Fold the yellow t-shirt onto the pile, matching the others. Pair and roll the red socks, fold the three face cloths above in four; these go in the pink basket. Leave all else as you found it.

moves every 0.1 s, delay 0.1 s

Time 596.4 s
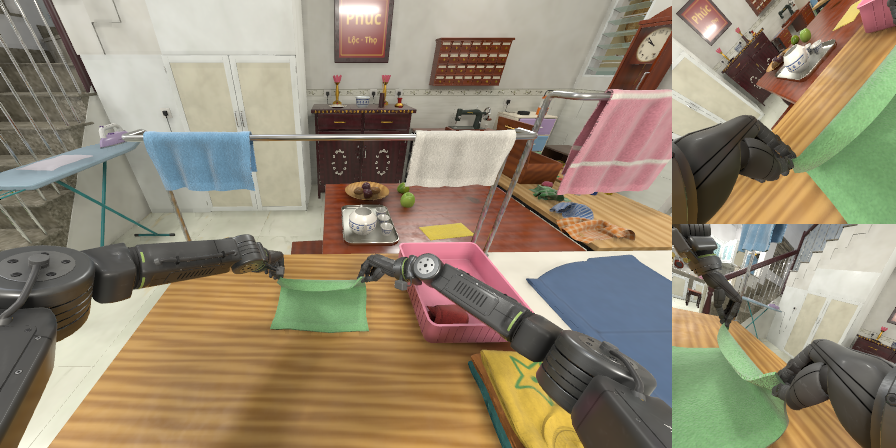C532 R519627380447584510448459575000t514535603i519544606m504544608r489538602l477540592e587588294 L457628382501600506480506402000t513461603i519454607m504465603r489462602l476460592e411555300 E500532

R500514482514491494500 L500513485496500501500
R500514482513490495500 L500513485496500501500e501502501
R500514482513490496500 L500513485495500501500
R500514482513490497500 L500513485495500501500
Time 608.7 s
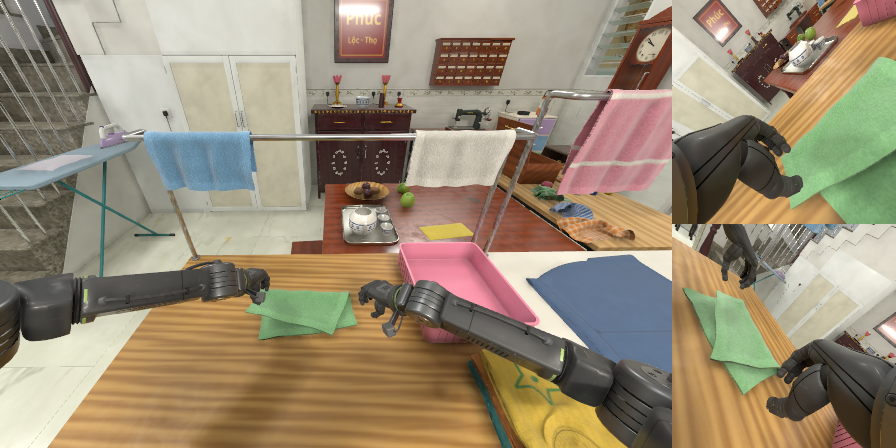C532 R520629357486597521448475582027t513520604i517559605m503559605r490559602l477562592e600590284 L449630367502599512485512402032t513482604i518441605m503434605r490438602l477437592e396558289 E500532

R481505505493519497500 L511504473498494500500t500490498i500505499m500507499
R481508505493519497500 L511507472497494500500t500501500i500499500m500504500
R482511505493519497500 L511509473497494500500i500497500m500503500
R485513504493518497500 L509511476497494500500
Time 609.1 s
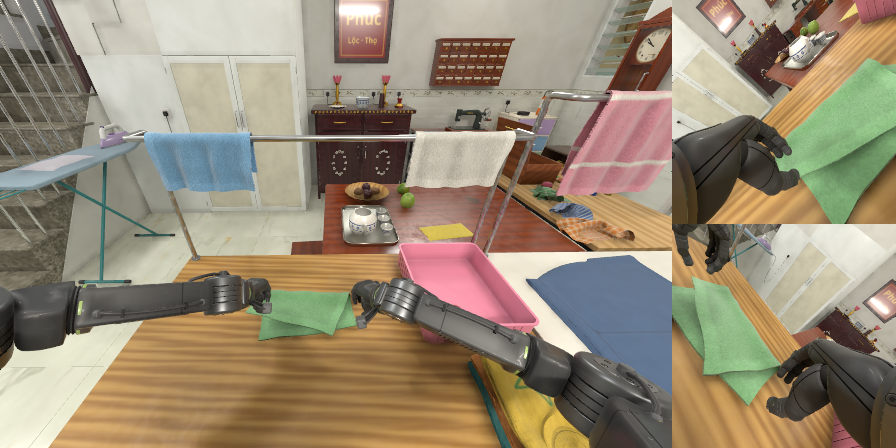C532 R515631358493598516465483592027t513520604i517559605m503559605r490559602l477562592e590593289 L452632359501599510491510401021t513475603i518444605m503439605r490439602l477438592e395559289 E500532

R488515503493517497500 L507513480497494500500
R491518502494514498500 L505517485498495501500
R494522501495511498500 L503521489498496501500
R496522500497507499500 L502521492498497500500
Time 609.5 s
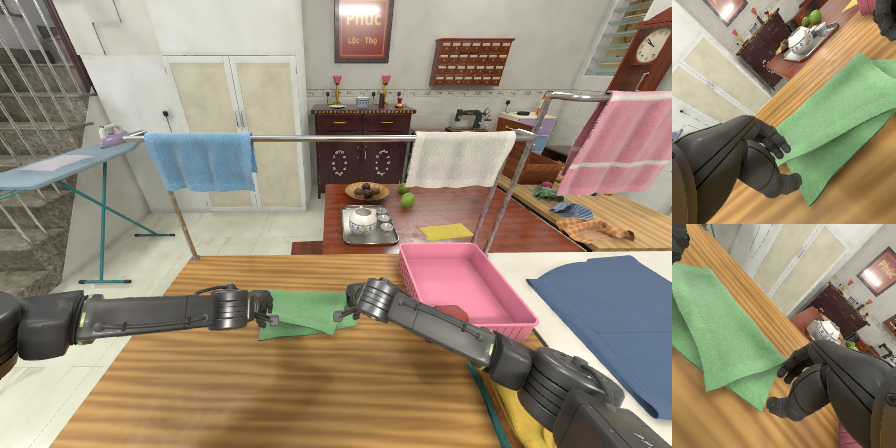C532 R511636360498600509482491598027t513520604i517559605m503559605r490559602l477562592e581597292 L454636353500600507497507400029t513481604i518440605m503440605r490439602l477438592e395562289 E500532

R498519500498505499500 L502519495498497500500
R499513499 L501512497
R500506499499501500500
hold
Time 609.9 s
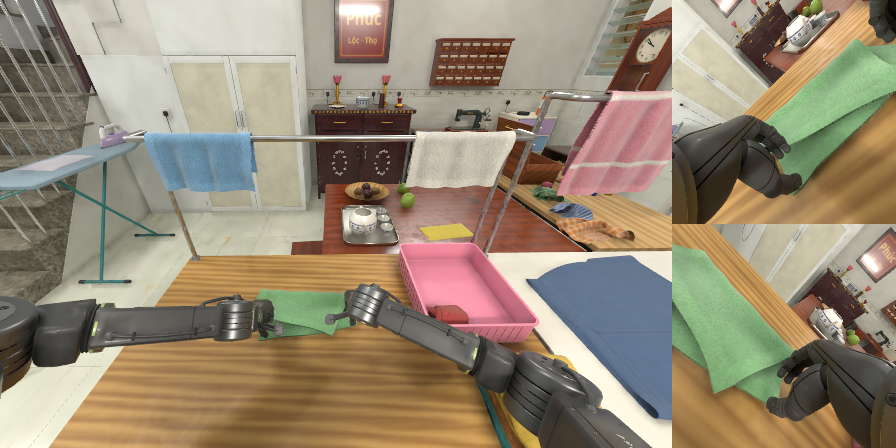C532 R510642360500600506489494599027t513520604i517559605m503559605r490559602l477562592e577599292 L455642351500600505501505400029t513481604i518440605m503440605r490439602l477438592e397566289 E500532

hold
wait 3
R501500500
hold
hold
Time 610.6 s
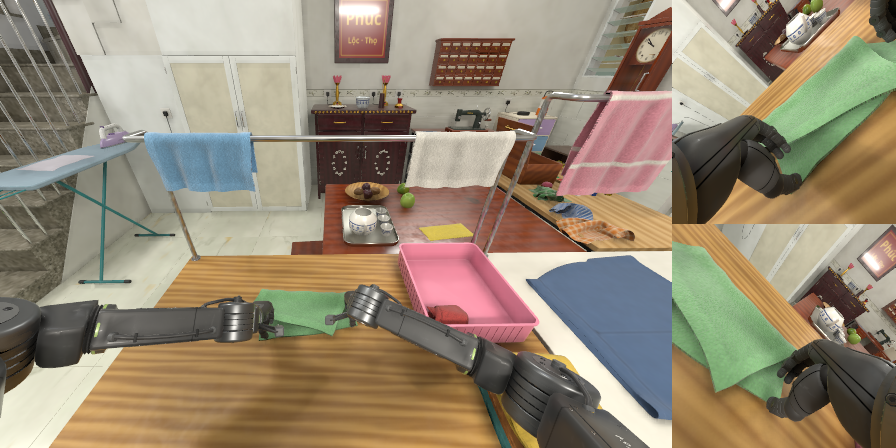C532 R510643360500600505489495599027t513520604i517559605m503559605r490559602l477562592e577599292 L455643351500600505501505400029t513481604i518440605m503440605r490439602l477438592e397566290 E500532

R501499499
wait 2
R500501499 L501502499
R499503499 L501504500
R498505499500499500500 L501506500
R498506499 L501506500501501500500
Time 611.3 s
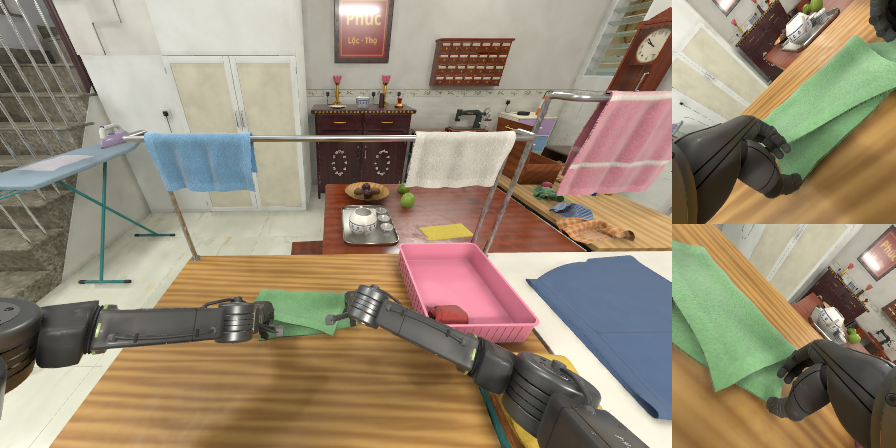C532 R510643360500600505489495599027t513520604i517559605m503559605r490559602l477562592e576599292 L455643351500600505501505400029t513481604i518440605m503440605r490439602l477438592e397566290 E500532

R498506499 L501507500e502502502
R498506499501499500500 L501506500e503501503
L501504500
L501502499
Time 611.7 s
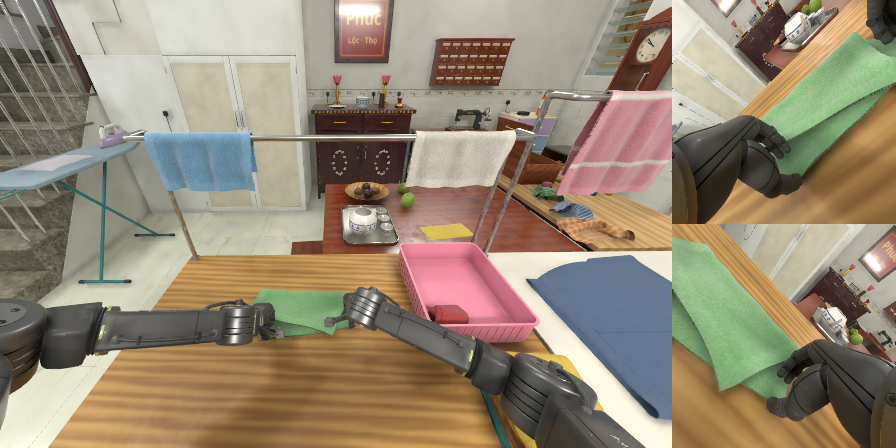C532 R509645360500600505488495599027t513520604i517559605m503559605r490559602l477562592e576600292 L455645351500600506500506400029t513481604i518440605m503440605r490439602l477438592e398567290 E500532

hold
R500500499
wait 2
Lt500501501
Rt500502500i500498500m500497500r500498500l500497500 Lt500499500i500502500m500502500r500503500l500503500
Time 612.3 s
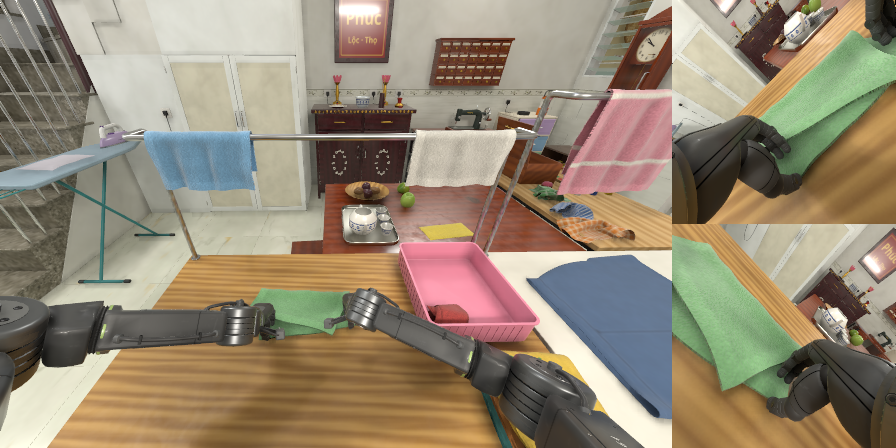C532 R509645360500600506488494599027t513520604i517559605m503559605r490559602l477562592e576600292 L455645351500600506500506400029t513481604i518440605m503440605r490439602l477438592e398566290 E500532

R501500499t500504500i500496500m500495500r500496500l500495500 L501500499t500496500i500504500m500505500r500505500l500505500
R501501499t500504500i500496500r500496500l500495500 L501501499t500495500i500504500l500505500
R501502499t500504500i500496500m500495500r500496500l500495500 Li500505500m500505500r500505500l500505500
R501503499t500504500i500496500m500495500r500496500l500495500 L500501499t500496500i500505500m500505500r500505500l500505500
R500503499t500504500i500495500m500495500r500496500l500495500 Lt500496500i500505500m500505500r500505500l500505500
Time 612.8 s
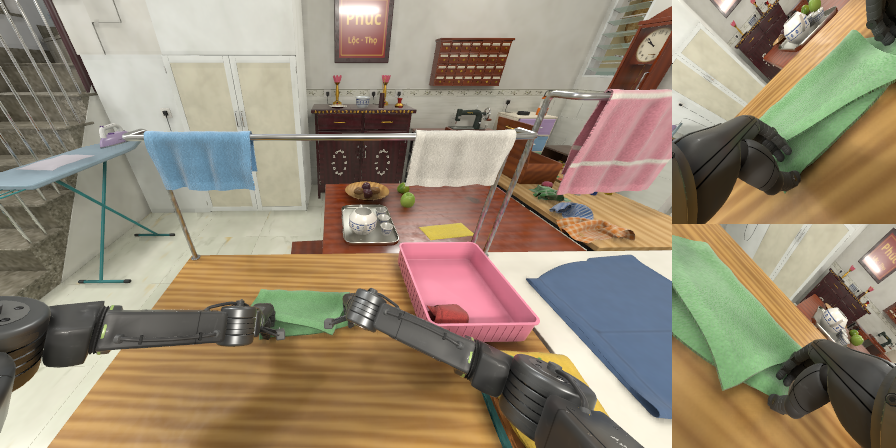C532 R509646360499600506488494599019t513523604i517555605m503554605r490555602l477556592e576600292 L455646351500600506500506400021t513477604i518444605m503444605r490444602l477443592e398567291 E500532

R500503499t500504500i500495500m500495500r500495500l500495500 Lt500496500i500505500m500505500r500505500l500505500
Rt500505500i500495500m500495500r500495500l500495500 L500502500t500496500i500505500m500505500r500505500l500505500
R501502499499500500500t500505500i500494500m500495500r500495500l500495500 Lt500495500i500505500m500506500r500505500l500505500
Rt500506500i500494500m500494500r500495500l500495500 Lt500495500i500506500m500506500r500505500l500505500
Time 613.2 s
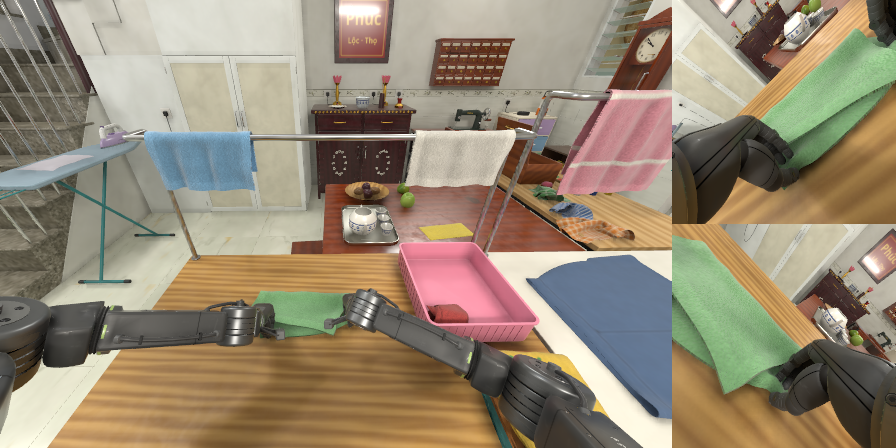C532 R509646360499600506488494599012t512526605i517551606m503549605r490549602l477550592e575601292 L455646352500600506500506400011t513474605i518450606m503449606r490451602l477449592e398567291 E500532

Rt500508499i500498499m500494499r500495500l500495500 Lt499495500i500506500m500506500r500505500l500505500
Rt500504499m500494499r500495500l500495500 L500502499t499494499i500506499m500507499r500505500l500505500
Rm500493499r500495500l500495500 Lt500493500i500507499m500507499r500505500l500506500
R501502499r500495500 Lt500497499i500507498m500508499r500505500
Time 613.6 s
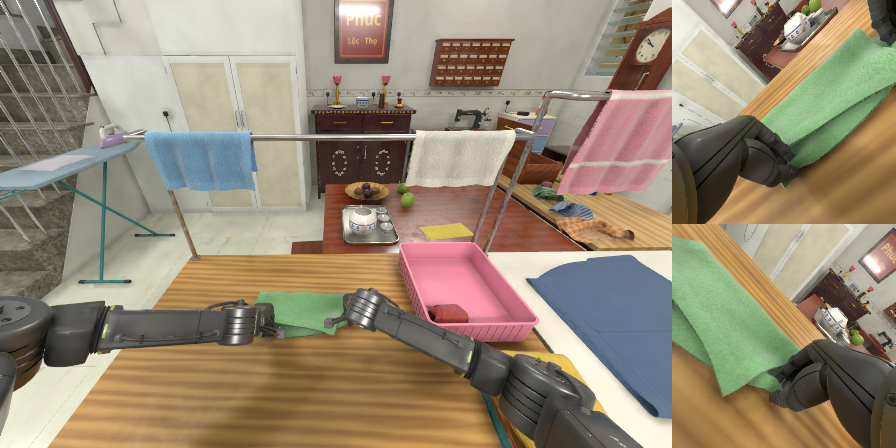C532 R509646361499600506488494599007t512527606i517549606m503545606r490543602l476544592e575600292 L455645352500600506500506400004t513471605i518455606m503454607r490457602l476456592e398567291 E500532

Rt501512497i500496499m500498499r500499500l501500500 Lt500490497i499506498m501505498
Rt503524492i500490497m501497497 L500502499t502476491i498514495m501509496
Rt504533484i499485494m501494495 Lt503465483i497519491m501511493
R500502499t505533482i499484493m501491495 Lt504463480i497520490
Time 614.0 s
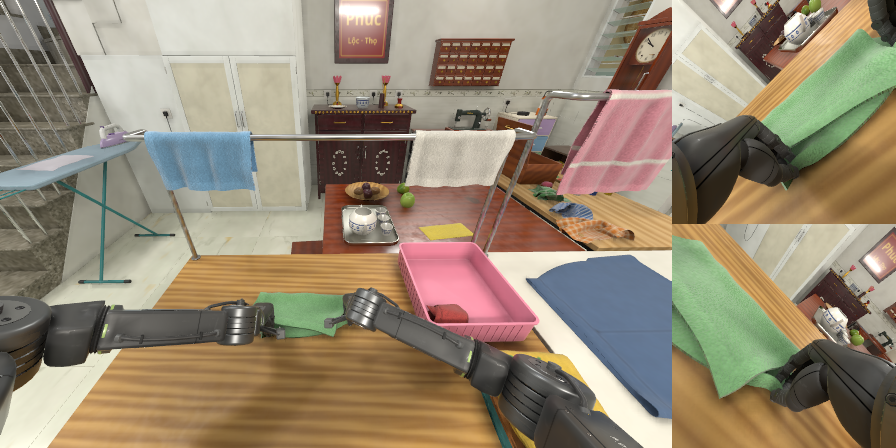C532 R509646361499600505488495599002t512530605i518547605m503543606r490540602l477542592e575600292 L455645352500600506500506400002t513471606i518456606m503457607r489461602l476460592e398567291 E500532

Rr500499500
Rt505531483 Lt503464481
R501503499
Rl500499500
R501502499
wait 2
